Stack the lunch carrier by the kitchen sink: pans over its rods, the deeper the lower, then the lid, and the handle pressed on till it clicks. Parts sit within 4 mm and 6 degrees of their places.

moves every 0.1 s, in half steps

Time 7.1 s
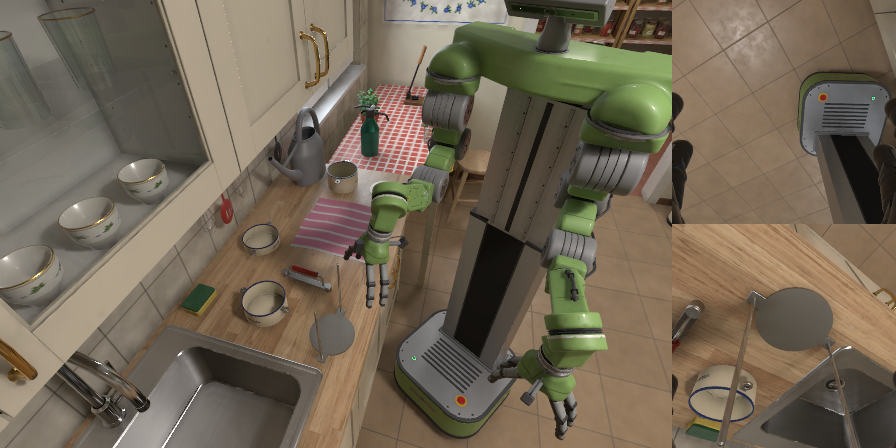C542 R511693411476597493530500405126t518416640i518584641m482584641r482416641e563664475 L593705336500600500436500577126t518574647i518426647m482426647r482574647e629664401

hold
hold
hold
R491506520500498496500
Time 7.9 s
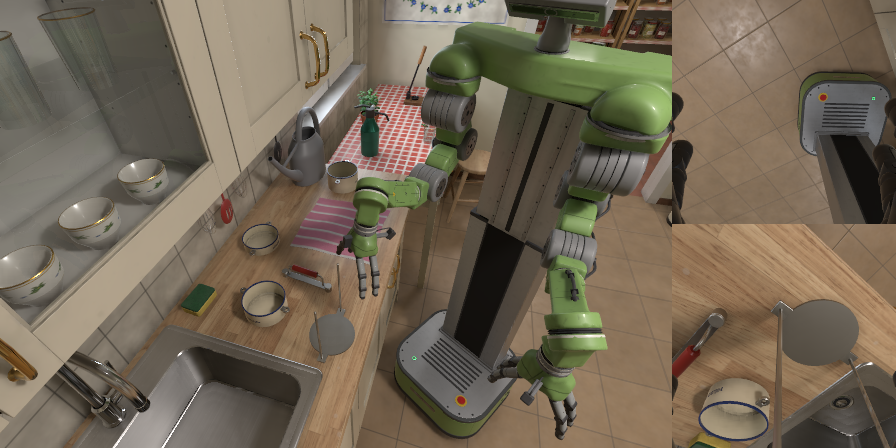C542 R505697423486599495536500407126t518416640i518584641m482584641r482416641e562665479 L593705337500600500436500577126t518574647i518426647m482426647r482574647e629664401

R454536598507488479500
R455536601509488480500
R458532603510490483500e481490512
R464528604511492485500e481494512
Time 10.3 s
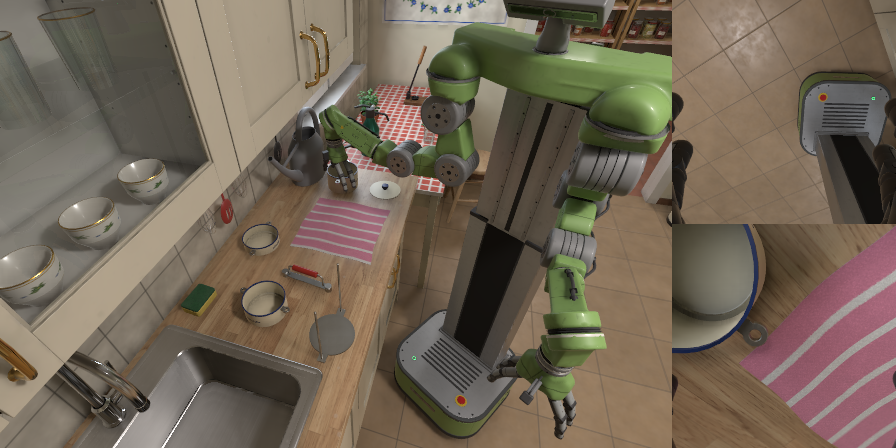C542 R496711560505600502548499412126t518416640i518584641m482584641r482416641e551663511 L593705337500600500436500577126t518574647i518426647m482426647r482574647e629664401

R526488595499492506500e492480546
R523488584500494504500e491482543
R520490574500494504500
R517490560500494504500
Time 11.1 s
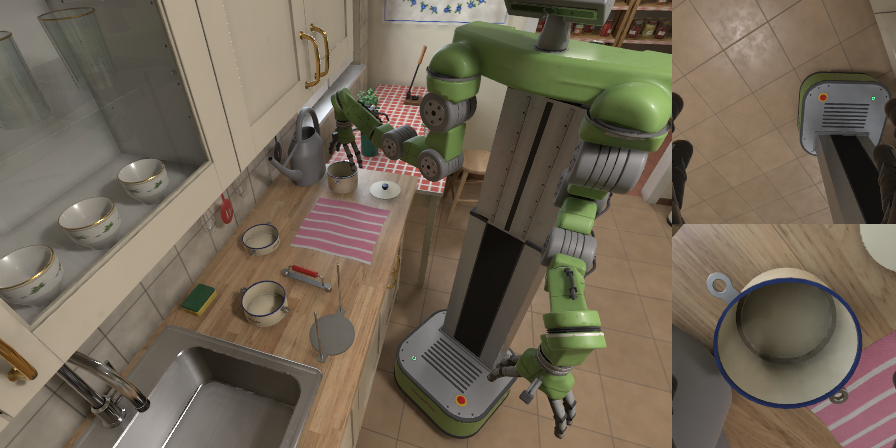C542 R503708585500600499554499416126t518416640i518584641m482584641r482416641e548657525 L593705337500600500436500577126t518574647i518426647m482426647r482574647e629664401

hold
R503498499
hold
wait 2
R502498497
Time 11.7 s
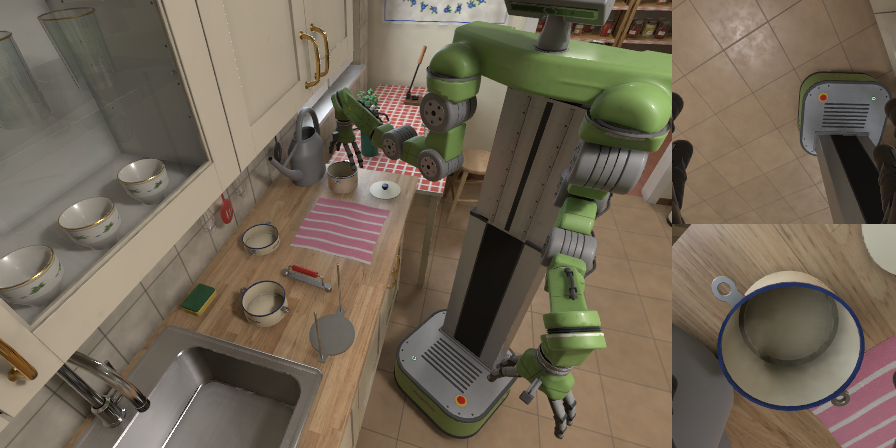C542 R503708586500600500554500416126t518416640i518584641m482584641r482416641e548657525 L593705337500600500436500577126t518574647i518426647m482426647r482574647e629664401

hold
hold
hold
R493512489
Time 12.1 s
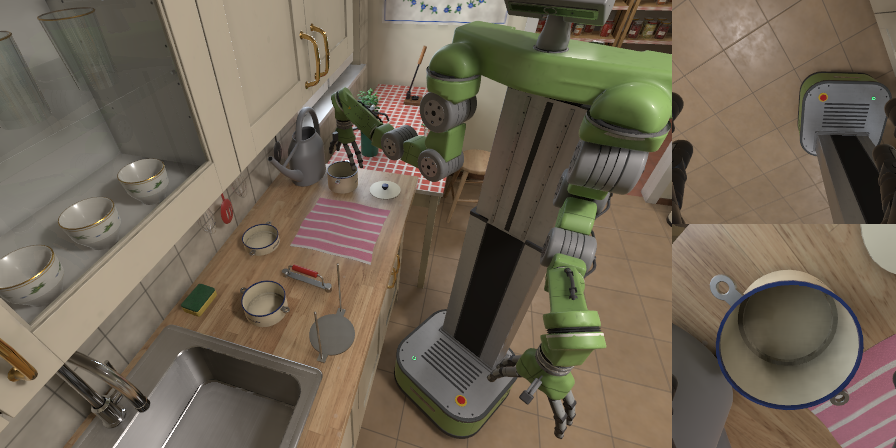C542 R503708586500600500554500416126t518416640i518584641m482584641r482416641e548657525 L593705337500600500436500577126t518574647i518426647m482426647r482574647e629664401

R481526480
R481540478
R487544486
R495542493
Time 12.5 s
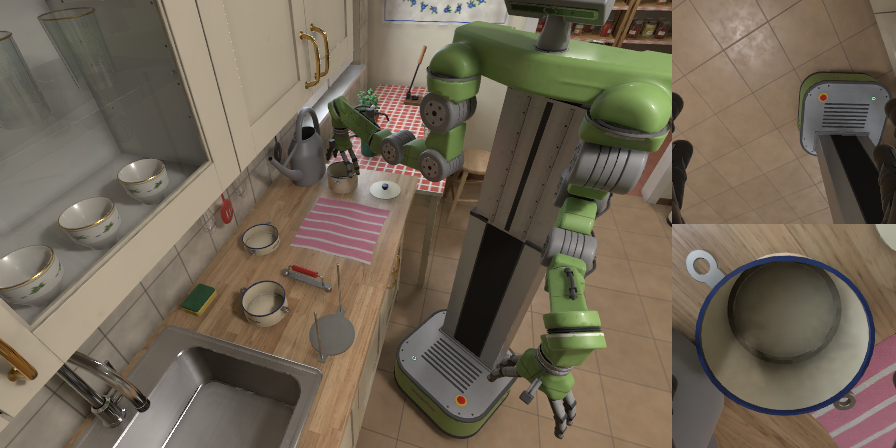C542 R499715582501600500554499416126t518416640i518584641m482584641r482416641e547661523 L593705337500600500436500577126t518574647i518426647m482426647r482574647e629664401

R499534497
R501526498
R503518499
hold
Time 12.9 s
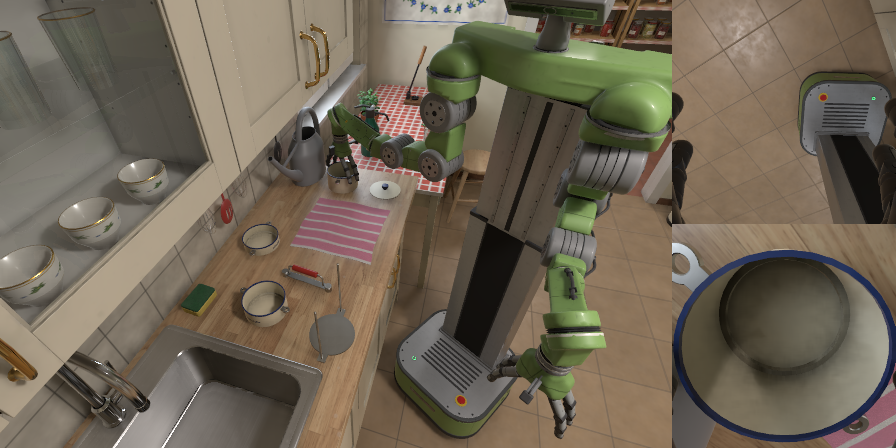C542 R499721582500600500554499416126t518416640i518584641m482584641r482416641e547664523 L593705337500600500436500577126t518574647i518426647m482426647r482574647e629664401

hold
R503498499
hold
Rt500504502i500496502m500496502r500504502
Rt500510506i500490506m500490506r500510506
Rt500513506i500487506m500487506r500513506
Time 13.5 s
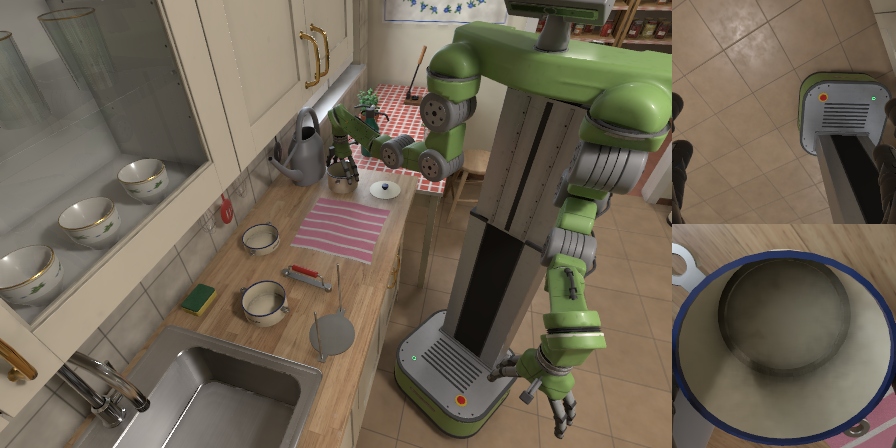C542 R499721582500600500554500416126t518420643i518581643m482581643r482419643e548664523 L593705337500600500436500577126t518574647i518426647m482426647r482574647e629664401

Ri500488504m500488504r500512504
Rt500507501i500488501m500488501r500512501
Ri500499500m500495500r500505500
Rt500503500m500501500r500499500
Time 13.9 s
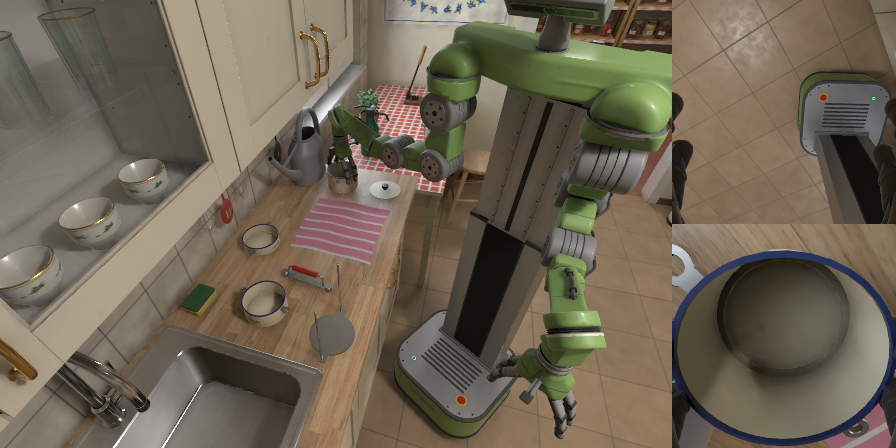C542 R499721582500600500554500416122t518431647i518569646m482568646r482431646e548664523 L593705337500600500436500577126t518574647i518426647m482426647r482574647e629664401

Rt500497500i500492502m500493502r500508502
Rt500503502i500478504m500479504r500520504
Rt500513504i500468504m500469504r500531504
R503496499t500518504i500469503m500469503r500534503
R503478499t500517504
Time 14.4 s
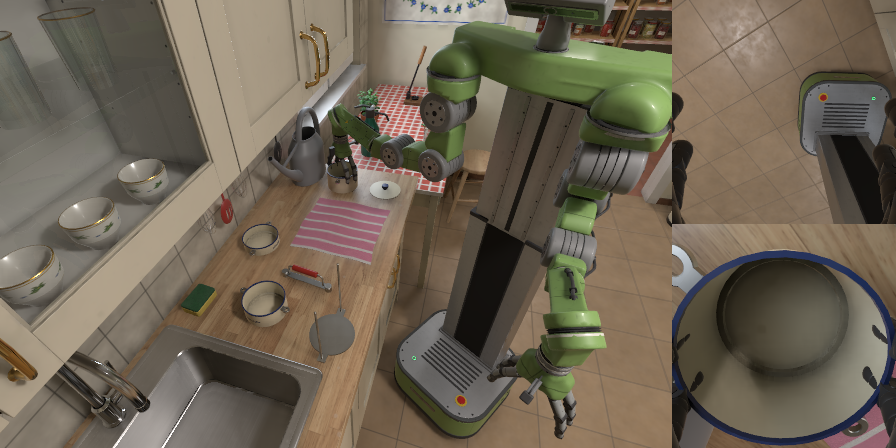C542 R499721582500600500554499416119t519431647i518566647m482565647r482433646e548664523 L593705337500600500436500577126t518574647i518426647m482426647r482574647e629664401

R502458497
R496448482499502502500
R492450461498502503500
R485456434496502507500
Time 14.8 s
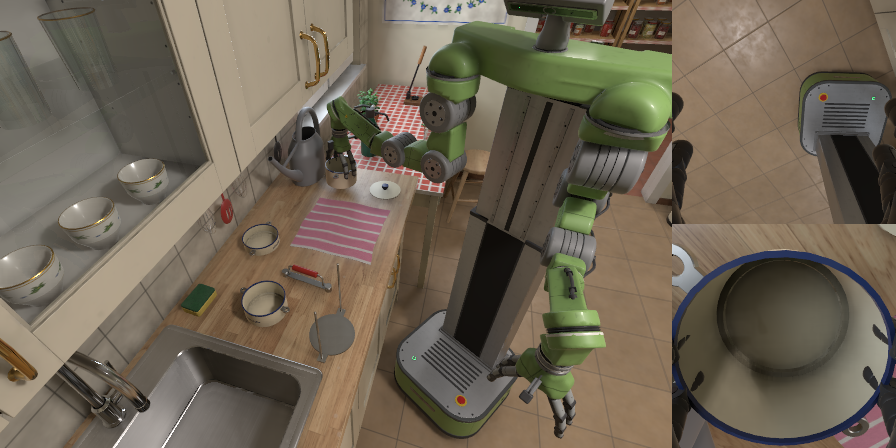C542 R498713578499600499554500416120t519431647i518566647m482565647r482433646e548661521 L593705337500600500436500577126t518574647i518426647m482426647r482574647e629664401

R478466409495502509500
R472474395492502509500
R470480391492502509500
R471482389492500509500
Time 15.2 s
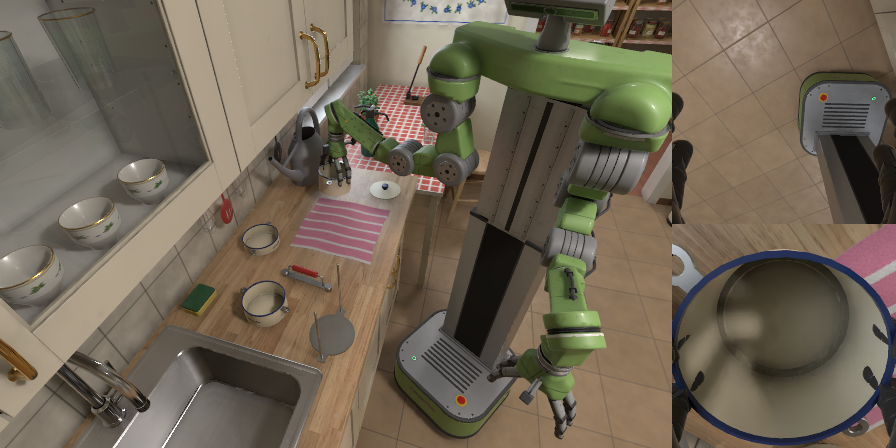C542 R492707558492600496552501415119t519431647i518566647m482565647r482433646e552663511 L593705337500600500436500577126t518574647i518426647m482426647r482574647e629664401

R474484388492500509500
R476480388492502509500
R478480389493502508500
R481476388494500506500
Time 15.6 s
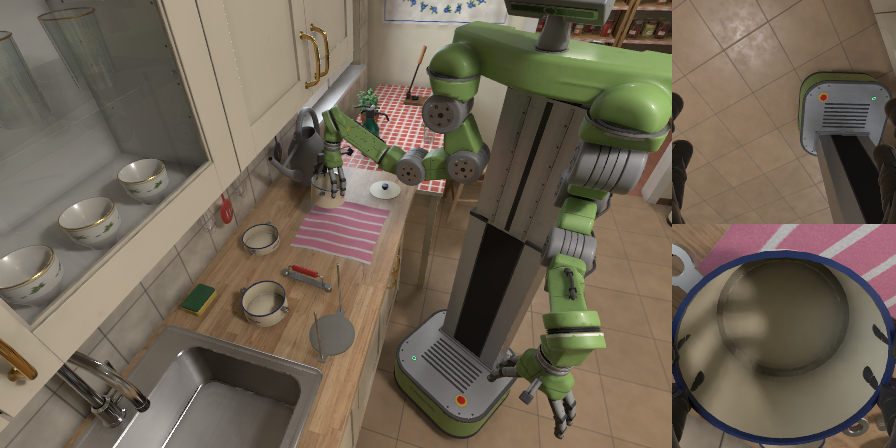C542 R486704535486599493551501414119t519431647i518566647m482565647r482433646e557666502 L593705337500600500436500577126t518574647i518426647m482426647r482574647e629664401

R482476389494500506500
R485474388494500506500
R485474388
R485474388495500504500
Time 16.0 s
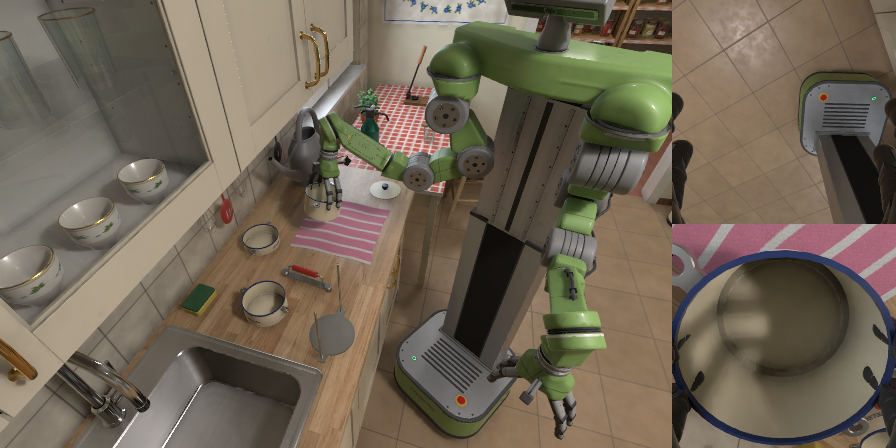C542 R482698509483598491551501414119t519431647i518566647m482565647r482433646e560667496 L593705337500600500436500577126t518574647i518426647m482426647r482574647e629664401

R485472388
R487472389495500504500
R487468389
R490470388496500502500
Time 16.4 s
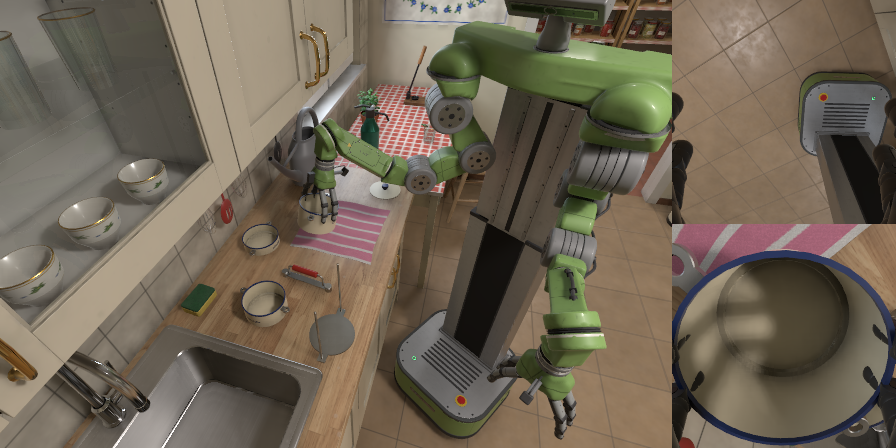C542 R478692487480598490551501414119t519431647i518566647m482565647r482433646e559667492 L593705337500600500436500577126t518574647i518426647m482426647r482574647e629664401

R490468388496500502500
R491470389
R491468389496498502500
R491468389
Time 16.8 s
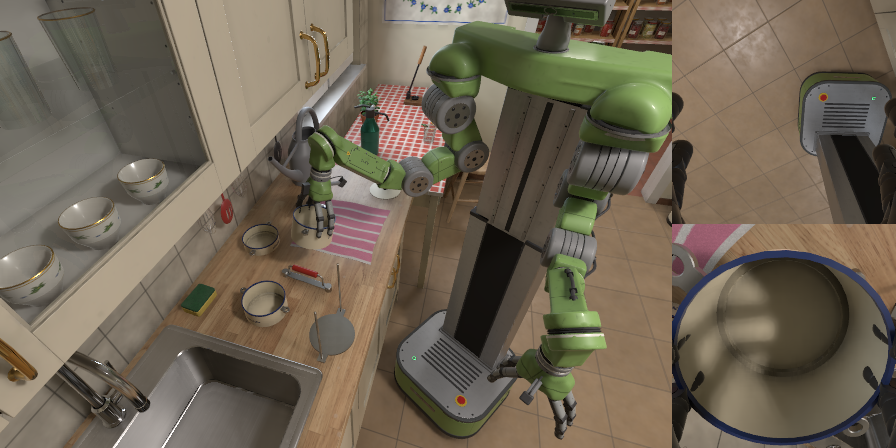C542 R476687463479597489551501414119t519431647i518566647m482565647r482433646e554665487 L593705337500600500436500577126t518574647i518426647m482426647r482574647e629664401

R491468389
R493468390m500471503r500534504
R494468389
R497470388
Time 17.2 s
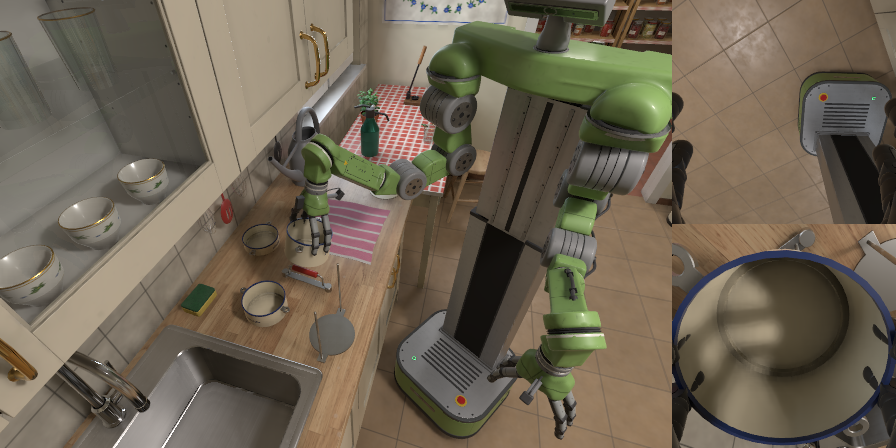C542 R474681440479597488551500414119t519431647i518566647m482565647r482433647e546661479 L593705337500600500436500577126t518574647i518426647m482426647r482574647e629664402

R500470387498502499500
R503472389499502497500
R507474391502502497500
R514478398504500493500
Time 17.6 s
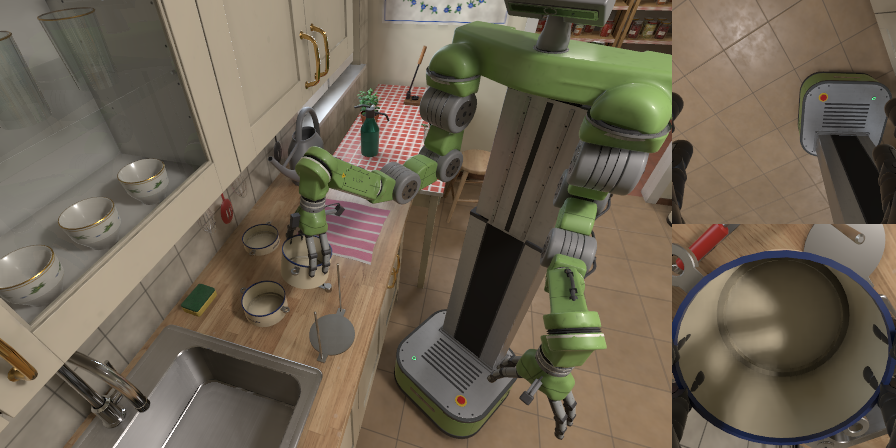C542 R475676417482598491550501413119t519431647i518566647m482566647r482433647e539655466 L593705337500600500436500577126t518574647i518426647m482426647r482574647e629664402

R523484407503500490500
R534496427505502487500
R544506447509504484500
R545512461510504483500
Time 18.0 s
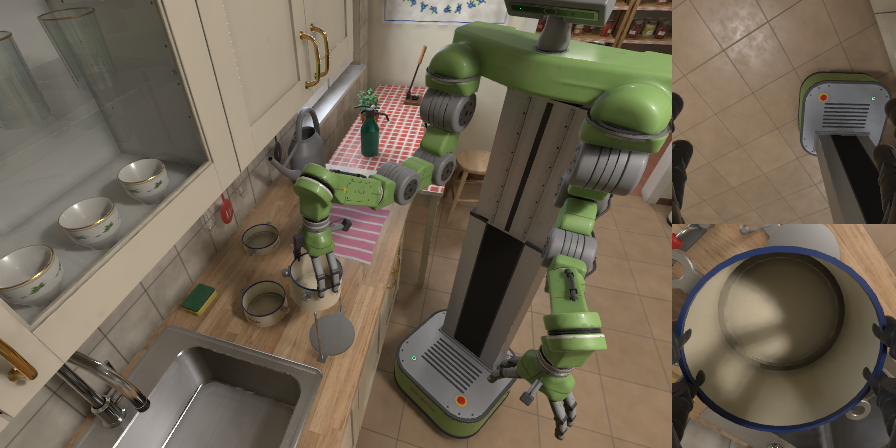C542 R481676404491599496548501413119t519431647i518566647m482565647r482433647e537648455 L593705336500600500436500577126t518574647i518426647m482426647r482574647e629664402

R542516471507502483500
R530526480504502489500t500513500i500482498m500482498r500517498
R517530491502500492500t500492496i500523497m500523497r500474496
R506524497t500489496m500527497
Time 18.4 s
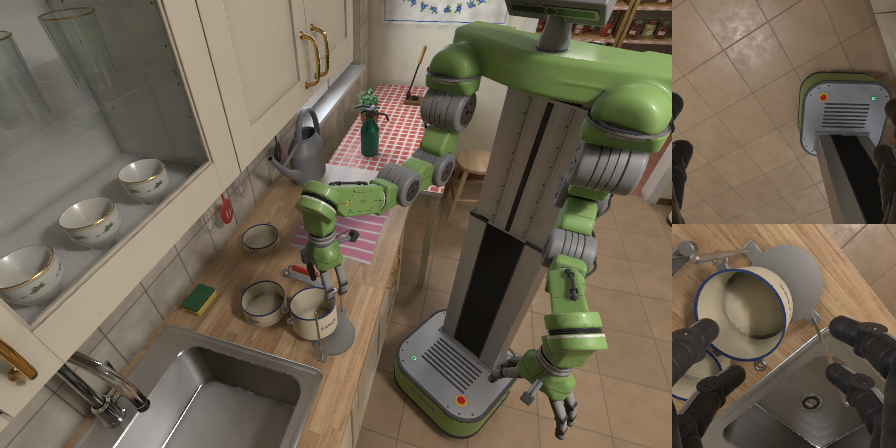C542 R488681399500600500548500412085t519445649i518546649m482546649r482455649e537646452 L593705337500600500436500577126t518574647i518426647m482426647r482574647e629664402

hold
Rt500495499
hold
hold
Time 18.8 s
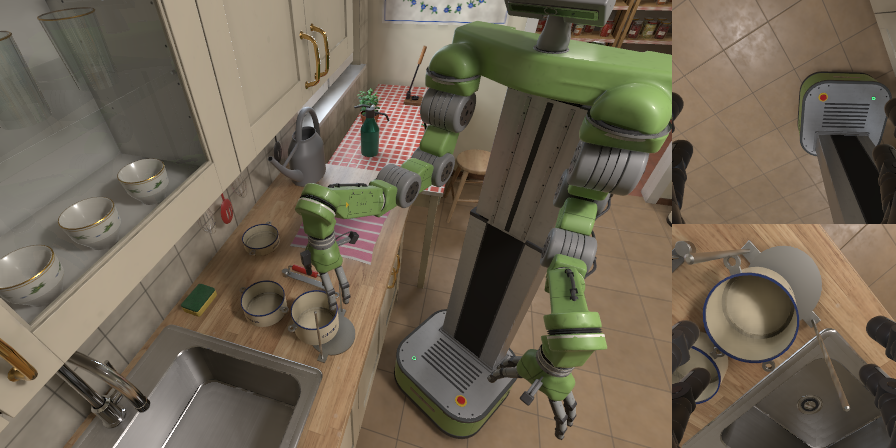C542 R488682399500600500548500412110t519436647i518562647m482563647r482437647e537647452 L593705337500600500436500577126t518574647i518426647m482426647r482574647e629664402

Rt500500499
R502494501t500499500i500502500m500502500r500498500
R501478503t500493500i500508500m500507500r500493500
R500462509500502500500t500488499i500513499m500513499r500488499
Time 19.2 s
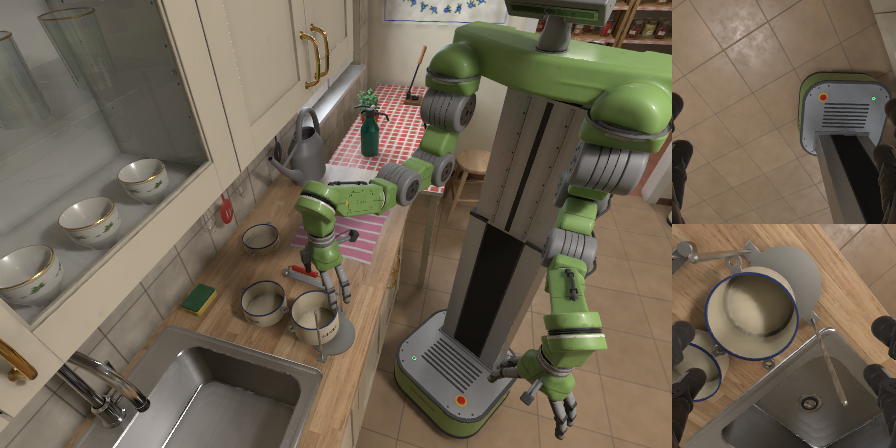C542 R487679399500600500548500412120t519432647i518568647m482568647r482432646e537646452 L593705337500600500436500577126t518574647i518426647m482426647r482574647e629664402

R492466523498506503500t500486496i500516496m500516496r500484496
R486486538497512505500t500486494i500514494m500514494r500486494e505490524
R484522541498516503500e504514525
R485550535499520502500r500495497e503528523
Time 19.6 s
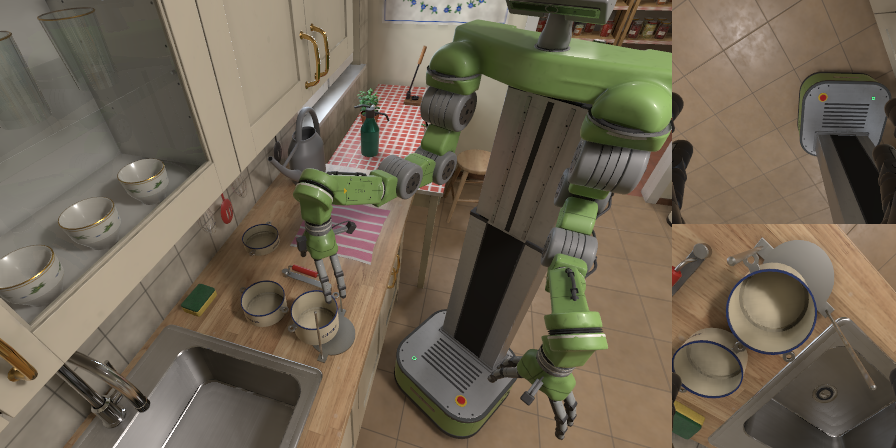C542 R485678404497600499541500409126t519417641i518583642m482582642r482418642e538643456 L593705337500600500436500577126t518574647i518426647m482426647r482574647e629663402

R490578522501520498500e505538516
R492584509501520498500e501540507 Le499498497
R496582502501518498500
R497570501501514498500
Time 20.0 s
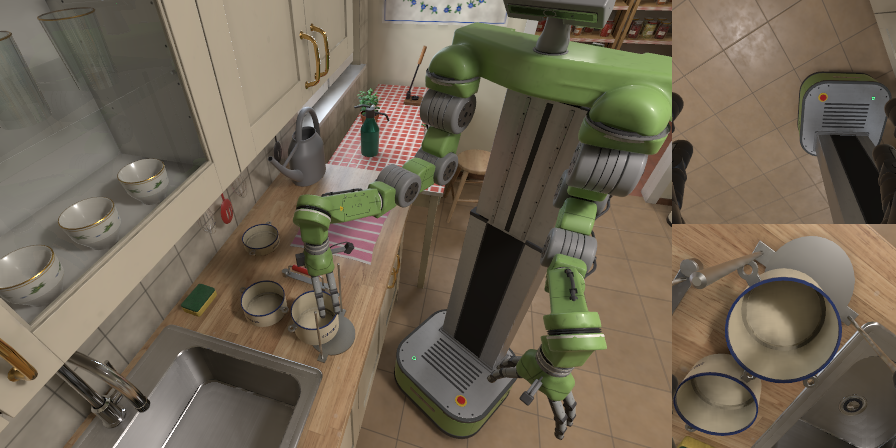C542 R483696407499600500526500404126t519415641i518584641m482584641r482416641e538652458 L593705337500600500436500577126t518574647i518426647m482426647r482574647e629664402

R499556502501510498500
R499544502498508499500
R499530502497508501500
R502520501
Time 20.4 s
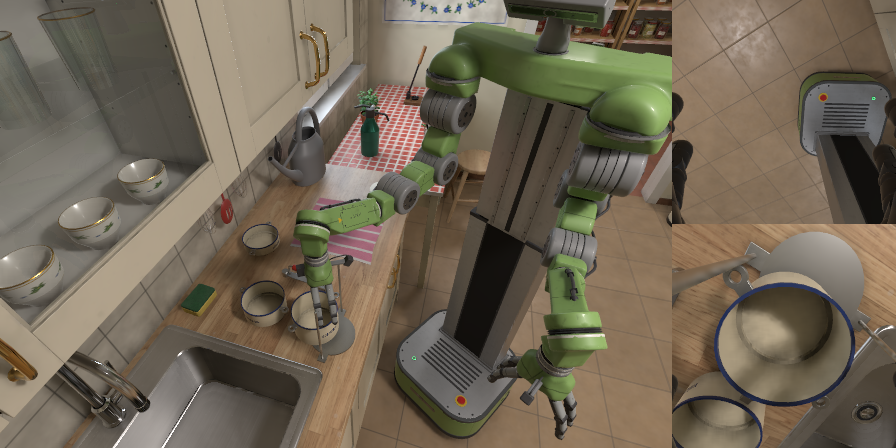C542 R482705407500600500520500402126t519415641i518584641m482584641r482416641e538658458 L593705337500600500436500577126t518574647i518426647m482426647r482574647e629663402

R502510501500502500500
hold
hold
hold
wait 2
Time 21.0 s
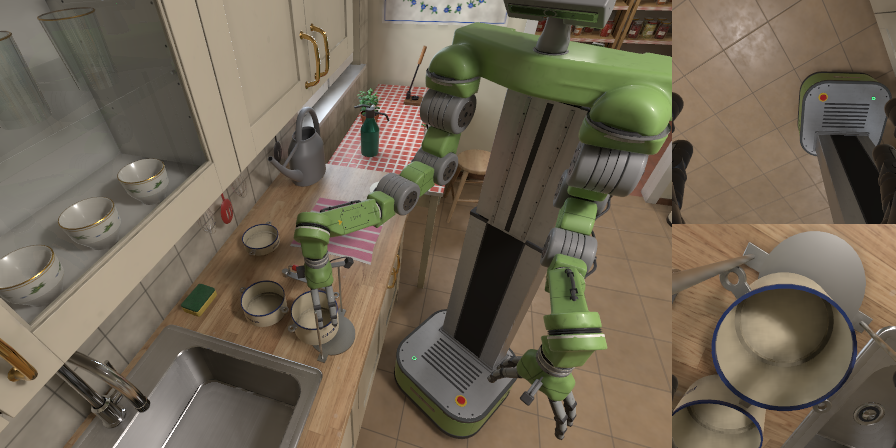C542 R482706407500600500520500402126t519415641i518584641m482584641r482416641e538659458 L593705337500600500436500577126t518574647i518426647m482426647r482574647e629663402

R502498505
hold
hold
hold
R487506502499500502500
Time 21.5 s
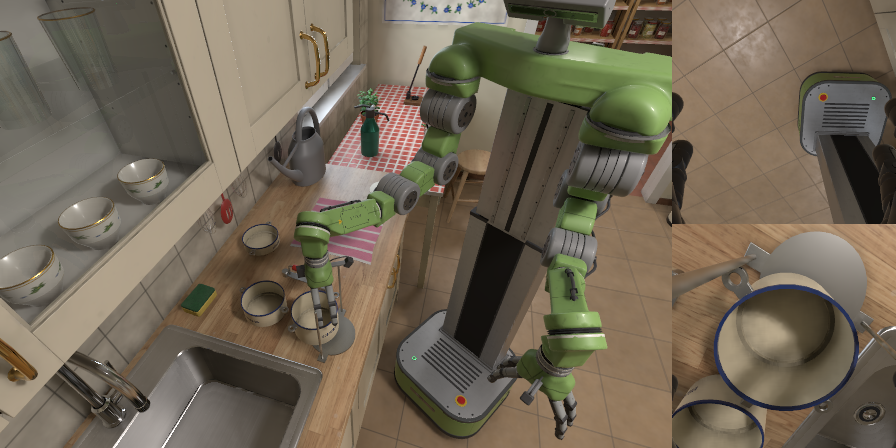C542 R482706407500600500520500402126t519415641i518584641m482584641r482416641e538659459 L593705337500600500436500577126t518574647i518426647m482426647r482574647e629663402

R474516501
R471528498
R478536494500500500500
R489538496
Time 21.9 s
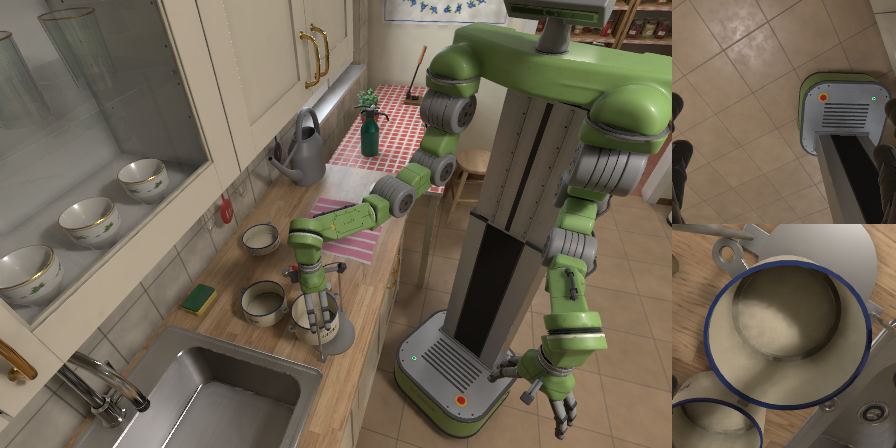C542 R477711406500600500520500402126t519415641i518584641m482584641r482416641e534660457 L593705337500600500436500577126t518574647i518426647m482426647r482574647e629664402

R497536498500500500500
R502530501
R503524502
R502518504
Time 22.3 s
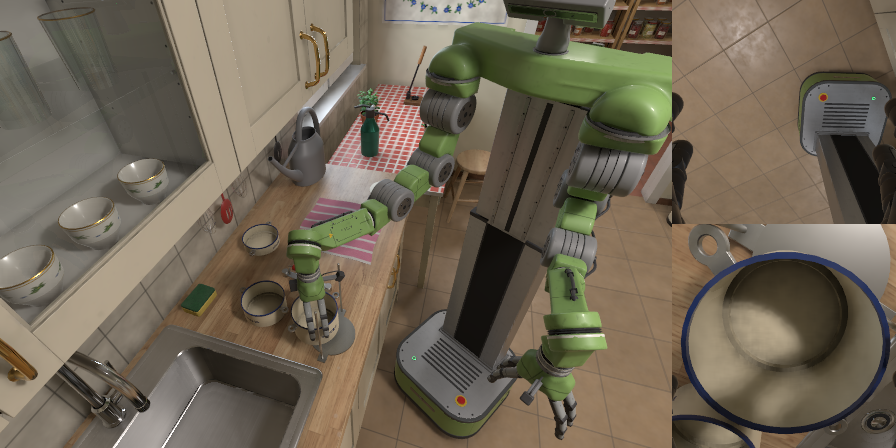C542 R476718406500600500520500402126t519415641i518584641m482584641r482416641e534663457 L593705337500600500436500577126t518574647i518426647m482426647r482574647e629663402

R502514504
R501506503
hold
hold
hold
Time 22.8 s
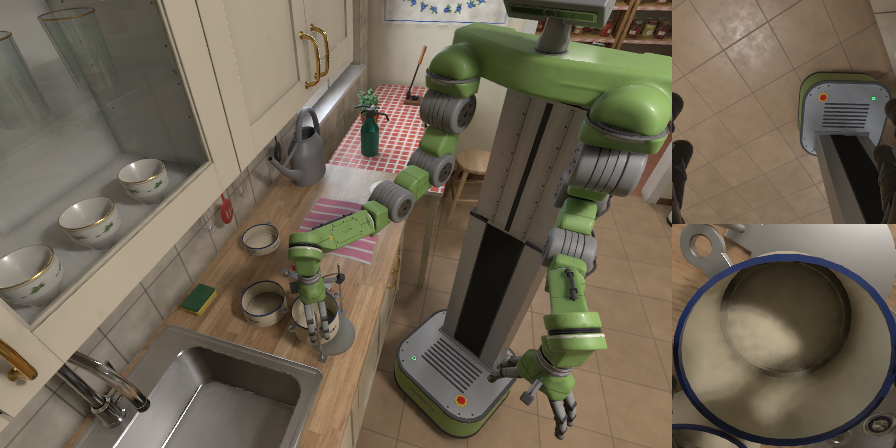C542 R477720406500600500520500402126t519415641i518584641m482584641r482416641e534664457 L593705337500600500436500577126t518574647i518426647m482426647r482574647e629663402

Rt500508505i500493504m500494504r500506504
Rt500513506i500488506m500488506r500511506
Rt500513505i500487506m500487506r500512506
Rt500509502i500489503m500488503r500512503
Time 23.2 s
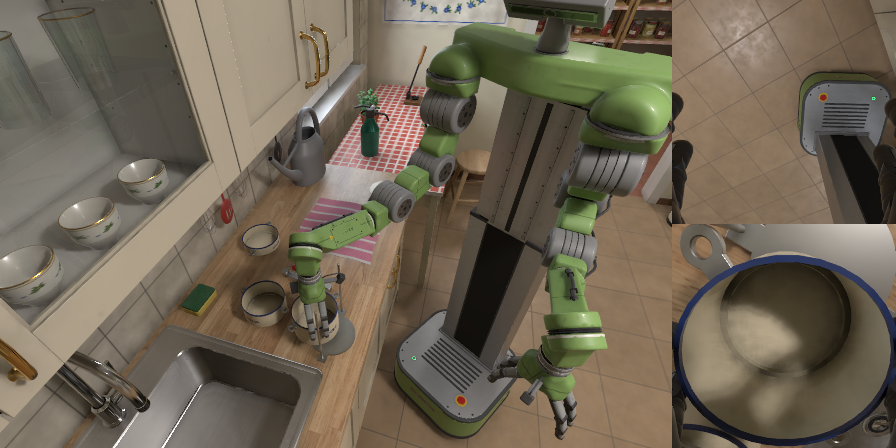C542 R477720406500600500520500402126t519427646i518575646m482575646r482425645e534664457 L593705337500600500436500577126t518574647i518426647m482426647r482574647e629663402

Ri500493501m500495501r500510501
Ri500495500m500500501r500505500
Rt500494499i500496502m500494502r500504502
Rt500501501i500484504m500479504r500515504
Rt500511504i500473505m500468505r500527505
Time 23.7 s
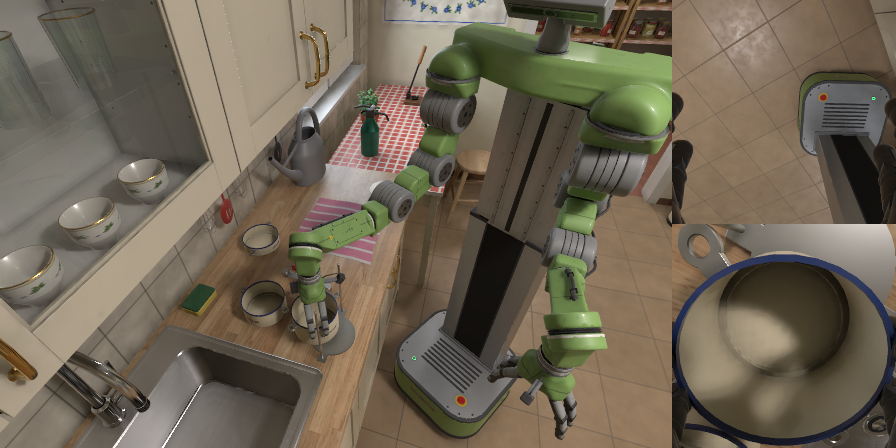C542 R477720406500600500520500402124t519427646i518567647m482568647r482431647e534664457 L593705337500600500436500577126t518574647i518426647m482426647r482574647e629663402

Rt500516504i500469504m500468504r500533504
R501490503i500471503r500534504
R501470503r500534504
R502440501500494500500r500533504
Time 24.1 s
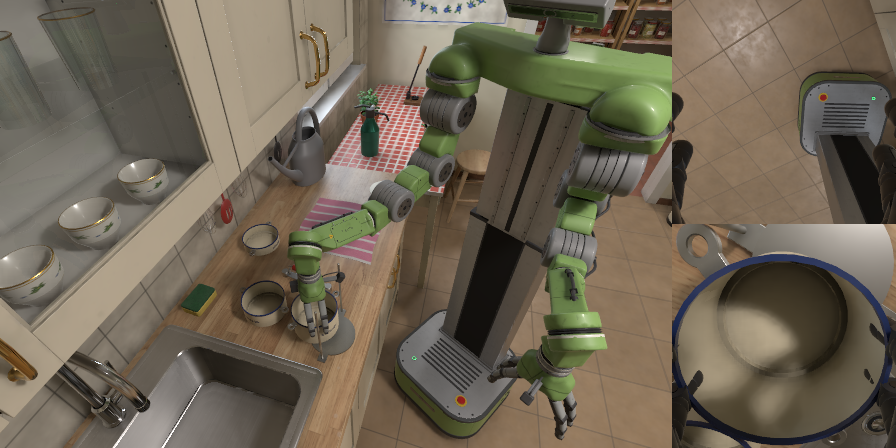C542 R477718406500600500520500402119t519429647i518565648m482566647r482432647e534663457 L593705337500600500436500577126t518574647i518426647m482426647r482574647e629664402

R504414500500486500500
R506398501500476500500e493436492 Le499502497
R510392499501470498500
R514396492501466498500
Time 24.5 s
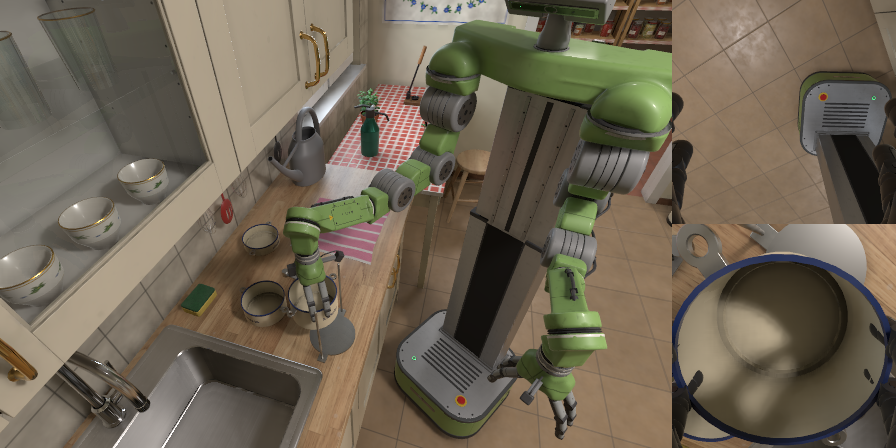C542 R477699406500600500535500406119t519429647i518565648m482566647r482432647e534652456 L593705337500600500436500577126t518574647i518426647m482426647r482574647e629663402

R521410487501468498500
R525420484501470498500
R529434482500474500500
R530450483500476500500
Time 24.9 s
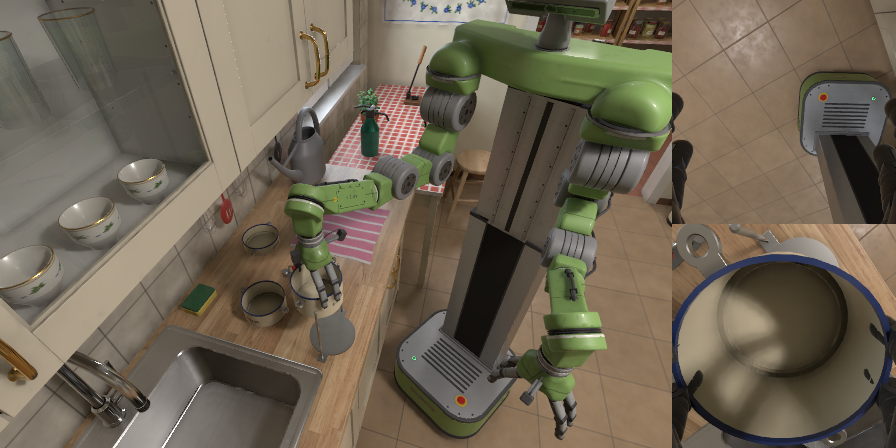C542 R482683402500600500554500416119t519429647i518565648m482566647r482432647e535641454 L593705337500600500436500577126t518574647i518426647m482426647r482574647e629664402

R530470487500480500500
R527488492499484502500
R521508496499490502500
R515518497498494499500
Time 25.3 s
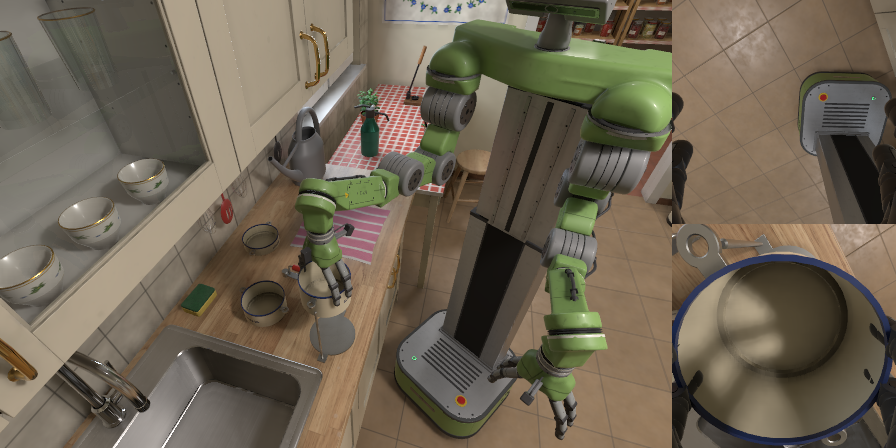C542 R487680400499600500563500423119t519429647i518565648m482566647r482432647e538640454 L593705337500600500436500577126t518574647i518426647m482426647r482574647e629664402

R507518499
R501512503
hold
hold
